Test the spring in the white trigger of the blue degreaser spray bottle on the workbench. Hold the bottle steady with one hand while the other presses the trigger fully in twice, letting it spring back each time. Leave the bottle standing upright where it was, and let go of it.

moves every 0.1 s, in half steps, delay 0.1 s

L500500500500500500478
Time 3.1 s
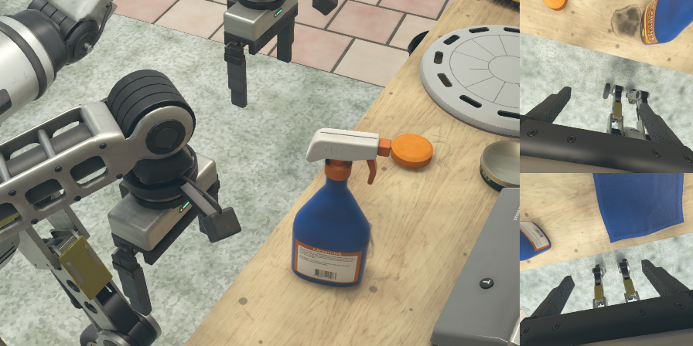C545 R477641357500600500447500415110e414602327 L501637436500600500447500415110e470587501

R503504512498500496500 L507500495497502497500
R507508527496498491500 L516500487490508491500
R513512547494494485500 L526498480482514488500
R517518560492494482500 L534498472476518484500
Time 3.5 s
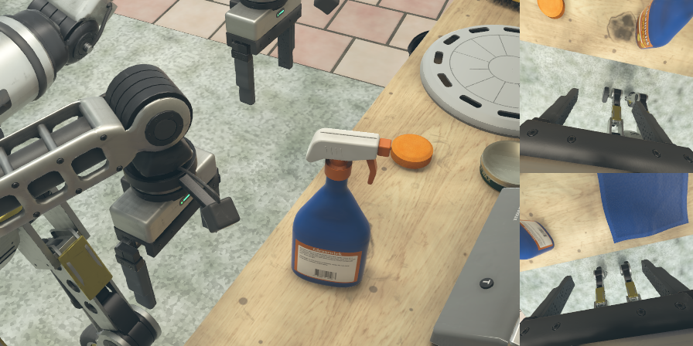C545 R479642361505600498448501415110e414602328 L503637434504600495444498417088e471588502

R520522568491492478500 L537498469472518481500
R521522565490492476500 L536498467472518481500
R521520560490492476500 L534498468472520481500
R524520555491492478500 L532498469472520481500
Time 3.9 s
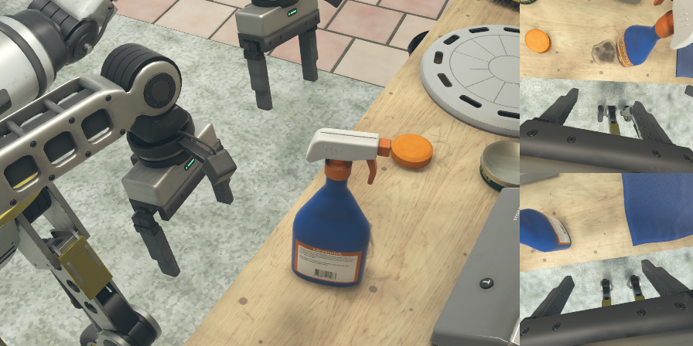C545 R483647375521597492453503412110e417601332 L511637427514596475432491427088e472592505

R525518553492492477500 L529498470472520481500
R523518549492492475500 L526498469472520481500
R522518543490494476500 L524498470472518481500
R525518539490494476500e513490529 L524496470472518481500
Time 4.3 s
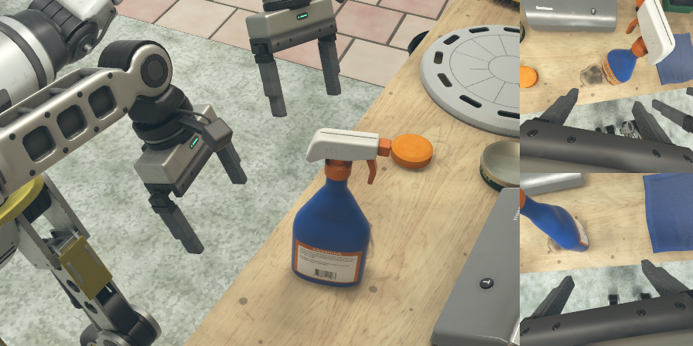C545 R488651386538591487459504409110e420600337 L517636421521586453421487440088e474599510

R526516537490492476500e510492528 L521498472471520482500
R526516530490492476500e511496526 L519498472472520481500
R526516526491492478500 L517498473472518481500
R526516521491492478500 L514496472472518481500
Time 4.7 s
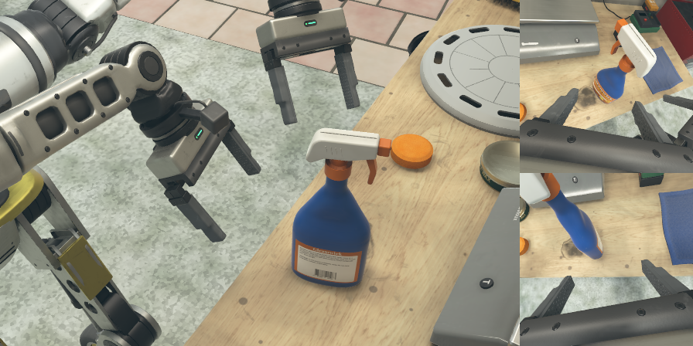C545 R494654393554582482464503407110e423599344 L522636415524571434411488455088e475607514

R527516517490492476500 L512500473473520483500
R528514514492492475500 L511500474472520481500
R528514510492492475500 L508498473472520481500
R528514505490494476500 L504498474472520481500
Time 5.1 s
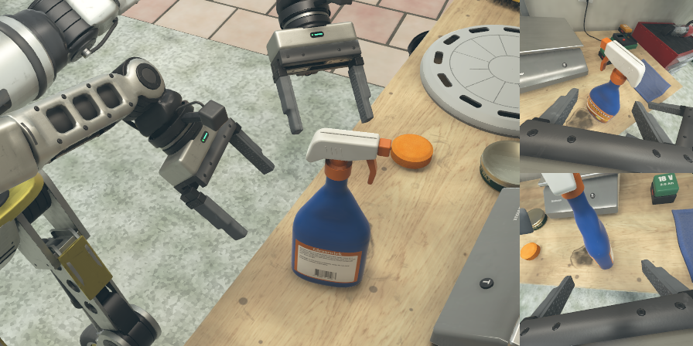C545 R500658397569570481470503405110e425599348 L524636409521552418405493471088e476614516

R527512502491494480500 L504500479474516485500
R522510500493494483500 L504500485479514487500
R512506497495496489500 L502500490487508490500
L500500496
